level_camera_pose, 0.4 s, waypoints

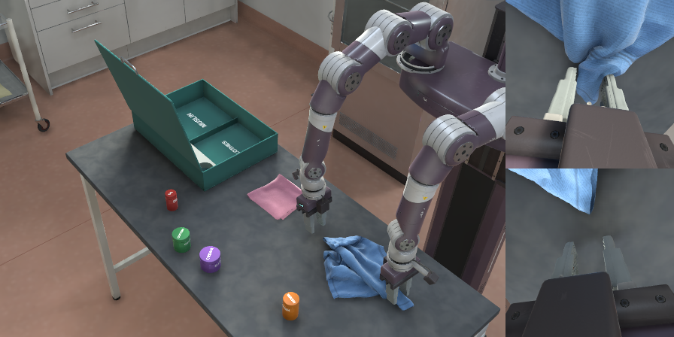R 182 1285 1202, 10 99 -5, -77 5 -63, 34. L 380 1287 953, 10 99 -4, 82 -6 57, 34. Base. Camera 1317, 0 66 75, 100 0 0
R546821550510599495423505437034 L595822488510599496582494557034 B500500500

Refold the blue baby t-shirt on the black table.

R546781550510599495423505437040 L596782488509600496582494556040
